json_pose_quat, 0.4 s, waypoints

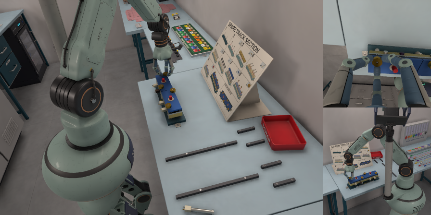R 321 360 91, 1 0 -100, -42 -91 0, 24, tips 0 -19 147, 18 10 147, -18 10 147. Base. Camera 179 -620 677, 7 77 -63, 97 -20 -13
{"arm": {"position": [0.321, 0.360, 0.091], "rotation": [0.002, -0.976, 0.217, -0.002], "gripper": 0.024, "thumb": [0.000, -0.019, 0.147], "index": [0.018, 0.010, 0.147], "middle": [-0.018, 0.010, 0.147]}, "base": [0.000, 0.000, 0.000]}

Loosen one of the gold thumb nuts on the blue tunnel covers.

{"arm": {"rotation": [-0.001, -0.996, 0.093, -0.001], "gripper": 0.007, "thumb": [0.000, -0.010, 0.143], "index": [0.010, 0.006, 0.143], "middle": [-0.009, 0.005, 0.143]}}
